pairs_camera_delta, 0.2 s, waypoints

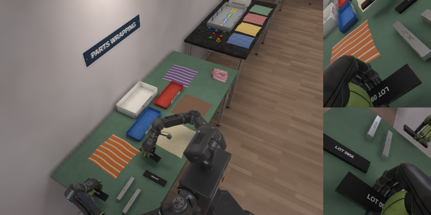R -69 310 1542, 2 68 73, -60 60 -54, 35, tips 15 22 124, 20 72 126, 4 72 125, -13 72 122, -28 69 109. L -382 500 1369, 1 69 72, -50 63 -59, 35, tips 16 -21 124, 20 -70 125, 4 -70 125, -12 -69 122, -28 -67 109. Base. Camera 1407, -1 -69 -73

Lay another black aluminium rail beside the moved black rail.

R: position x=-1 y=-3 z=-2 rotation rx=+0.0 ry=+0.1 rz=+0.1 grip=-15 thumb thumb_x=+1 thumb_y=+25 thumb_z=-7 index index_x=+0 index_y=-15 index_z=-3 middle middle_x=+0 middle_y=-4 middle_z=-1 ring ring_x=+0 ring_y=-3 ring_z=-1 little little_x=+0 little_y=+1 little_z=+0 | L: position x=+0 y=-2 z=-1 rotation rx=-0.1 ry=-0.1 rz=-0.3 grip=-14 thumb thumb_x=-1 thumb_y=-26 thumb_z=-7 index index_x=+0 index_y=+15 index_z=-4 middle middle_x=+0 middle_y=+7 middle_z=-2 ring ring_x=+0 ring_y=+3 ring_z=-1 little little_x=+0 little_y=+0 little_z=+0
